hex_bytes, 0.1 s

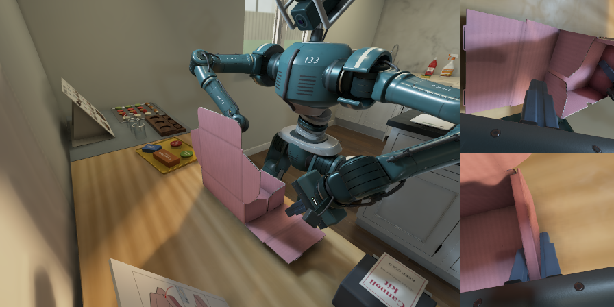R -41 458 649, -37 87 -34, -57 7 82, 9. L 158 381 387, -35 82 45, -47 -57 67, 0. Base. Camera 481, 0 49 87, 100 -1 0

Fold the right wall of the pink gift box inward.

80C8B07E583880081AFFF7FF7297E27FA7F47FDFFF800800800
